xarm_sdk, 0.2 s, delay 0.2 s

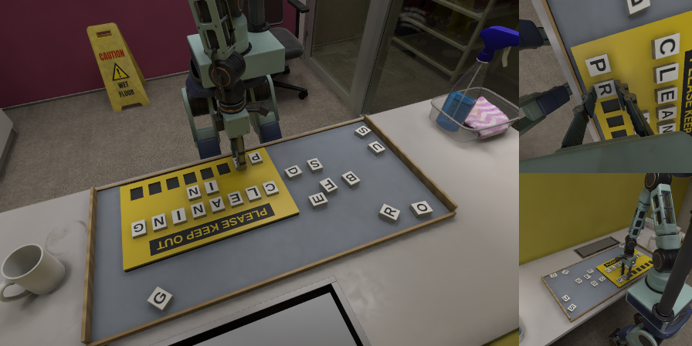R 314 -69 799, 1 0 -100, 100 1 1, 41. Base. Camera 904 -190 1400, -64 20 -74, 33 94 -4
arm.set_servo_cartesian([313.7, -68.8, 798.8, 179.4, 0.2, 90.4])
arm.set_gripper_position(251)
base.move(0.0, 0.0, 0.0)

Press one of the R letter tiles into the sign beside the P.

arm.set_servo_cartesian([313.8, -68.8, 798.9, 179.4, 0.2, 90.4])
arm.set_gripper_position(345)
base.move(-0.1, 0.1, 0.0)
